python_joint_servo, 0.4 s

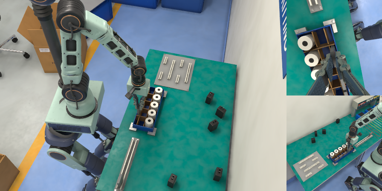R joints -6 3 8 144 -1 33 114, 295 65 896, 0 0 -100, -99 17 0, 9. Torso joints 318. Base. Camera 405 -733 2000, -7 61 -79, 99 11 0
arm.servo_j([-0.113, 0.052, 0.132, 2.511, -0.013, 0.581, 1.993])
arm.gripper.move(0.009)
torso.move(0.318)
base.move(0.000, 0.000, 0.000)

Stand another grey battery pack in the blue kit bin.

arm.servo_j([-0.123, 0.132, 0.130, 2.535, -0.039, 0.475, 2.023])
arm.gripper.move(0.000)
